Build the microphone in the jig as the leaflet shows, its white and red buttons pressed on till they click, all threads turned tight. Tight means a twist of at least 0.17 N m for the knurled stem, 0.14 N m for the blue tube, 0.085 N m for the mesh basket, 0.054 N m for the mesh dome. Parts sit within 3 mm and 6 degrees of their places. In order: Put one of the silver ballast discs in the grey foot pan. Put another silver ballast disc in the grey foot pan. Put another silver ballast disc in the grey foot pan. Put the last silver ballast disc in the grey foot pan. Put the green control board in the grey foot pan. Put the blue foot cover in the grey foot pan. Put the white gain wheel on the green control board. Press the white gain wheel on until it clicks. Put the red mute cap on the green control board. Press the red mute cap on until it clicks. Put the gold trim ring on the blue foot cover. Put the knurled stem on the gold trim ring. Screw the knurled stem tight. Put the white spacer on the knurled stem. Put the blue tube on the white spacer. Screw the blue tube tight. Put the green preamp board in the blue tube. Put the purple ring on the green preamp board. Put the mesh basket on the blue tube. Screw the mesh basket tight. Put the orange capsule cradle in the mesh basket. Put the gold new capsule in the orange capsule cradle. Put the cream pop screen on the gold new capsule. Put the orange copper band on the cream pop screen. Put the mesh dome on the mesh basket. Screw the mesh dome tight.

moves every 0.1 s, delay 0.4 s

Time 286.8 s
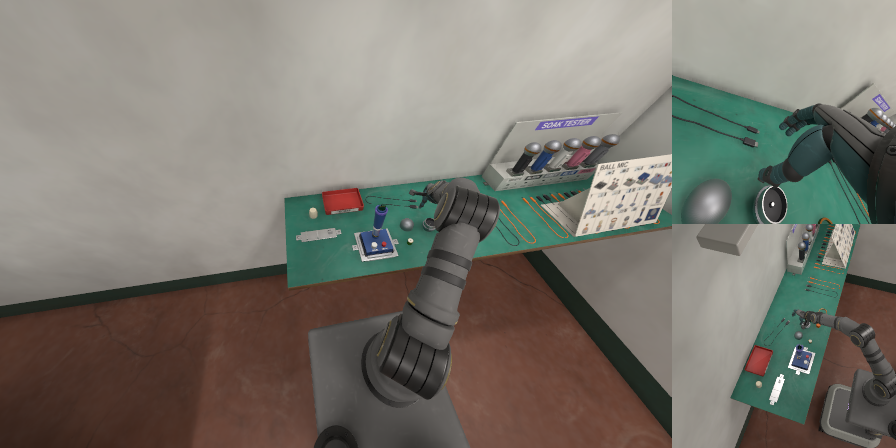C551 R592665412494598516547488587060t512503604i520576605m506576605e560578320

R508507493496501498500
hold
hold
R500500500
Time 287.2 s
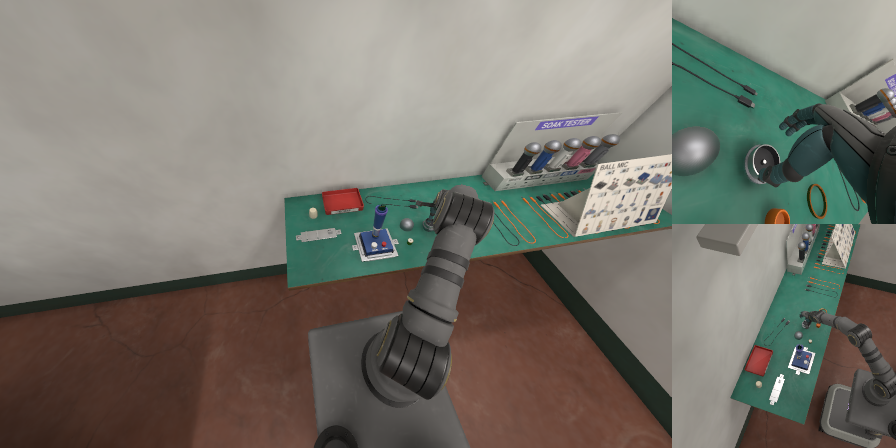C551 R601674404499600501550499587060t512503604i520576605m506576605e561583322

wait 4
R499499500
hold
hold
hold
R500499499
hold
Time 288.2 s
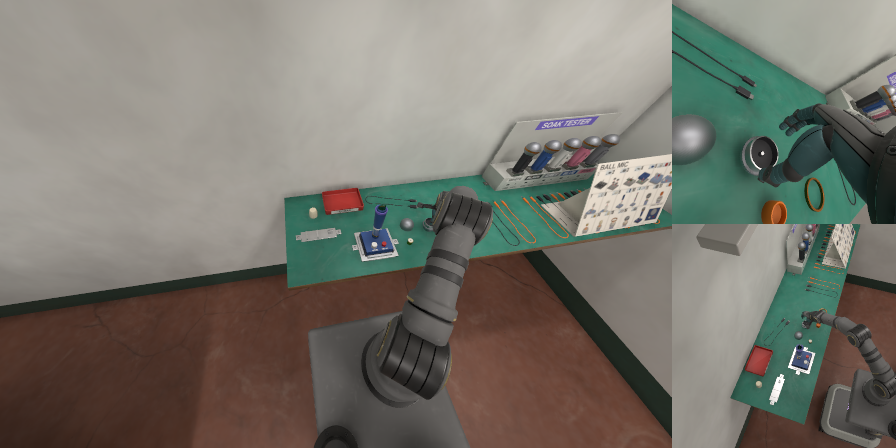C551 R601675403500600500550500586060t512503604i520576605m506576605e561583322

hold
hold
R500500500
hold
hold
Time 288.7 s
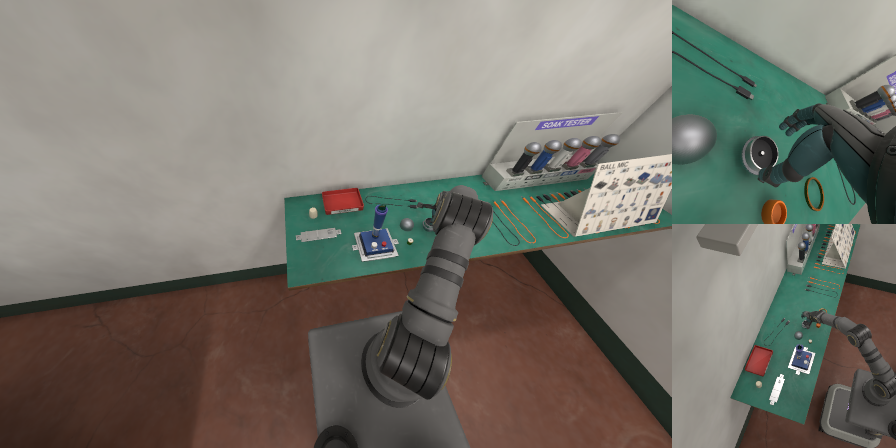C551 R601675403500600500550500586060t512503604i520576605m506576605e561582322

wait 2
R501506501
R501512502
R501517502
R500519501
R500516500
R500512500
R500506500
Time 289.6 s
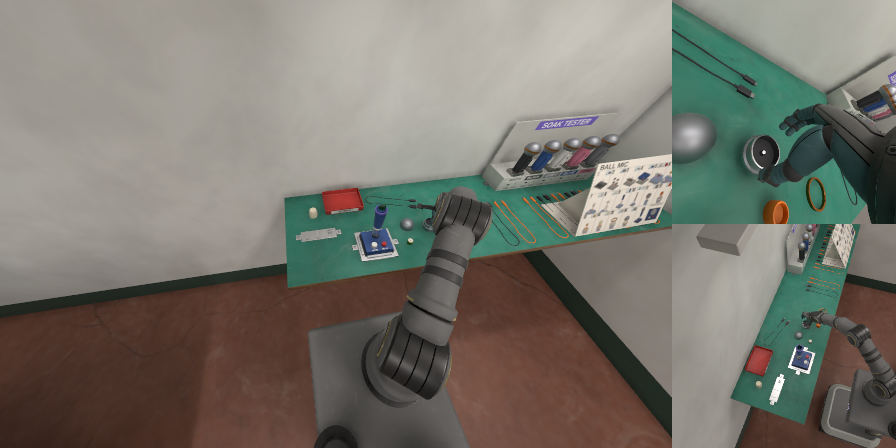C551 R602678404500600500550500586060t512503604i520576605m506576605e562585323

hold
hold
Rt501504500i500497500m500497500
Rt501506500i500495500m500495500
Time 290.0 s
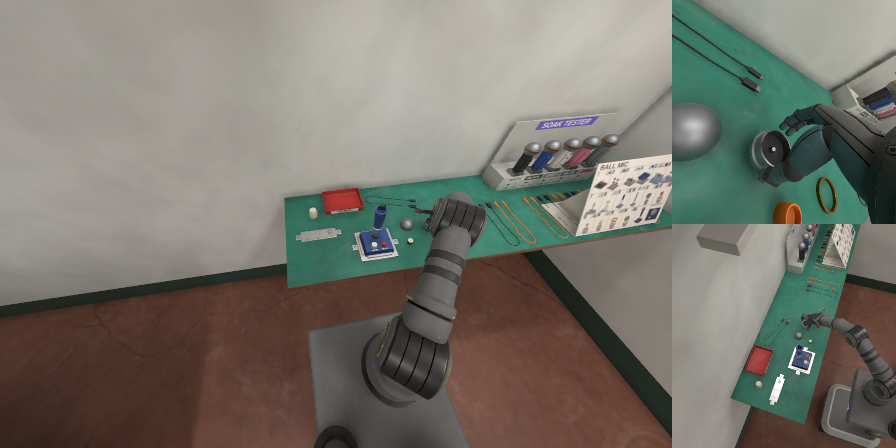C551 R602683404500600500550500586060t512503604i520576605m506576605e562589325

Rt501506500
Rt500506500i500495500m500495500
Rt500505500i500495500m500495500
Rt500505500i500495500m500495500
Rt500501500i499500500m500499500
